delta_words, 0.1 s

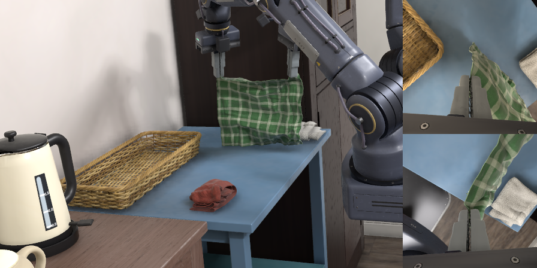R 209 327 1744, -9 99 15, -26 -16 95, 2. L 17 323 1823, -5 97 25, 93 -5 37, 2. Base. Camera 1337, -3 26 96, 100 10 0

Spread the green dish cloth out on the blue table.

R left 19 down 35 near 39 tipaway 3 tipright 1 open 3 L left 20 down 35 near 39 tipnear 2 tipright 4 close 2 B500500500
